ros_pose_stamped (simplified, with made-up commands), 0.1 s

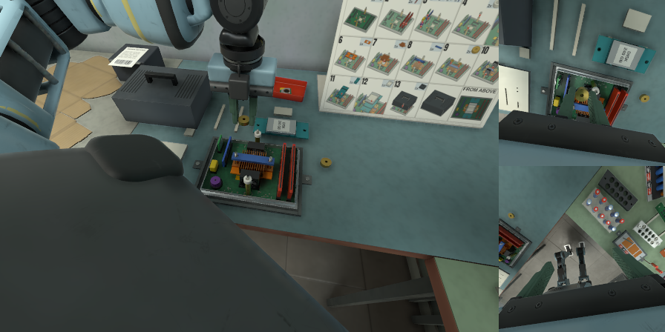R 387 -192 316, 0 0 -100, 0 -100 0, 110. L 438 292 104, 0 1 -100, 56 -83 -1, 24. Base. Head 43 54. Camera 198 50 398, 43 40 -81, 69 -73 0
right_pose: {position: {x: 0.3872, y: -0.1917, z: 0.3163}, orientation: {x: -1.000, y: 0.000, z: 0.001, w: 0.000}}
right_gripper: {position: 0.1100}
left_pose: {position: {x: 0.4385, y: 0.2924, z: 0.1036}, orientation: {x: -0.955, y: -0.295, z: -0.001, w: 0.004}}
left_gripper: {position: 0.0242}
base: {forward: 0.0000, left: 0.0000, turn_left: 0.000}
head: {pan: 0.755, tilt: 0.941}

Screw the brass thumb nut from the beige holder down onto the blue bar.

right_pose: {position: {x: 0.3872, y: -0.1917, z: 0.3161}, orientation: {x: -1.000, y: 0.000, z: 0.001, w: 0.000}}
left_pose: {position: {x: 0.4005, y: 0.2717, z: 0.1005}, orientation: {x: -0.955, y: -0.297, z: 0.003, w: 0.002}}
left_gripper: {position: 0.0198}
base: {forward: 0.0001, left: -0.0001, turn_left: 0.000}
